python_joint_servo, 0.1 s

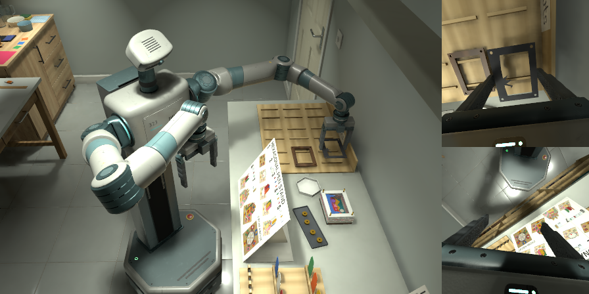R joints 113 22 -82 132 -64 88 -69, 359 -44 337, 0 0 -100, 0 100 0, 128. L joints 56 79 -63 84 85 -83 -42, 506 669 86, 0 0 -100, 71 71 0, 104. Torso joints 740. Base. Camera 1036 -586 1227, -54 52 -67, 71 71 -3
right.servo_j([1.964, 0.390, -1.440, 2.305, -1.115, 1.531, -1.212])
right.gripper.move(0.128)
left.servo_j([0.985, 1.387, -1.098, 1.469, 1.479, -1.454, -0.726])
left.gripper.move(0.104)
torso.move(0.740)
base.move(0.000, 0.000, 0.000)

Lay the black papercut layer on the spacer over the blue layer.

right.servo_j([1.964, 0.391, -1.439, 2.302, -1.114, 1.532, -1.215])
left.servo_j([1.082, 1.321, -1.128, 1.497, 1.456, -1.531, -0.636])
left.gripper.move(0.100)
torso.move(0.739)
